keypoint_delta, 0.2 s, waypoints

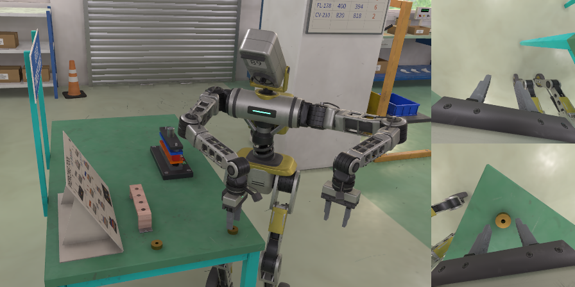R 111 818 1208, 0 100 0, -44 0 -90, 52. L 445 759 1162, 1 100 0, -82 0 57, 52. Base. Camera 861, 2 40 92, 100 -6 0

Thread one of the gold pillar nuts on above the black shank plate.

R500516499501500500501500500 L500500500 B500500500
